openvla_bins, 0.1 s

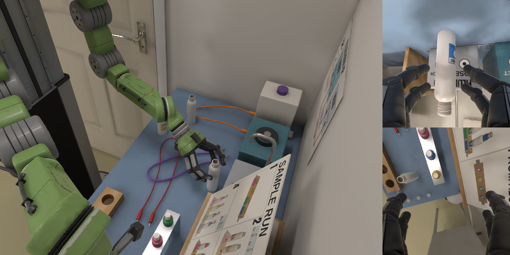R -136 299 529, 3 69 72, 80 42 -43, 126, tips 18 -74 147, 18 74 147, -18 74 147, -18 -74 147. L 70 138 956, 63 78 5, 63 -54 56, 55, tips 19 35 147, 18 -35 147, -18 -35 147, -18 35 147. Base. Camera 867, 3 -70 -71

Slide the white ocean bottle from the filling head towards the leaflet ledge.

128 128 128 128 128 128 255 128 128 128 128 128 128 128 128 128 128 128 128 128 128 128 128 128 128 110 128 127 128 128 129 128 128 129 128 128 127 128 128 128 128
